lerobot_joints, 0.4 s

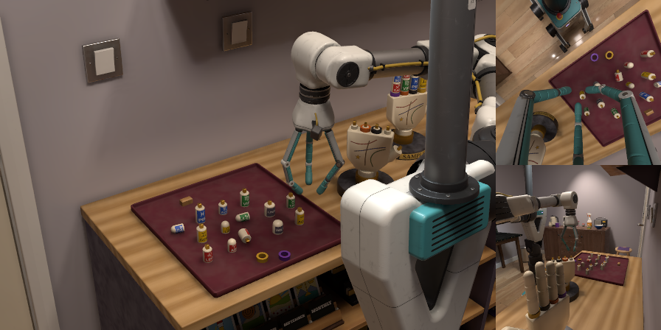R joints 102 54 -81 136 100 -97 60, 455 -162 133, 2 -1 -100, 92 39 2, 34, tips 0 -23 199, 20 12 199, -20 11 200. Torso joints 263. Base. Camera -454 647 873, 71 -51 -49, -59 -81 -1
{"j1.pos": 101.6, "j2.pos": 53.6, "j3.pos": -81.4, "j4.pos": 136.0, "j5.pos": 99.8, "j6.pos": -97.1, "j7.pos": 59.9, "grip.pos": 19, "thumb_x.pos": 0.0, "thumb_y.pos": -23.2, "thumb_z.pos": 199.3, "index_x.pos": 20.3, "index_y.pos": 11.6, "index_z.pos": 199.4, "middle_x.pos": -20.2, "middle_y.pos": 11.3, "middle_z.pos": 199.8, "t1.pos": 263.4, "forward.pos": 0.0, "left.pos": 0.0, "turn_left.pos": 0.0}

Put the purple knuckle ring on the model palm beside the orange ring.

{"j1.pos": 95.3, "j2.pos": 42.2, "j3.pos": -84.7, "j4.pos": 138.2, "j5.pos": 92.6, "j6.pos": -94.0, "j7.pos": 43.3, "grip.pos": 20, "thumb_x.pos": 0.0, "thumb_y.pos": -23.5, "thumb_z.pos": 199.3, "index_x.pos": 20.1, "index_y.pos": 12.2, "index_z.pos": 199.7, "middle_x.pos": -20.6, "middle_y.pos": 11.4, "middle_z.pos": 199.9, "t1.pos": 263.6, "forward.pos": 0.0, "left.pos": -0.1, "turn_left.pos": 0.0}
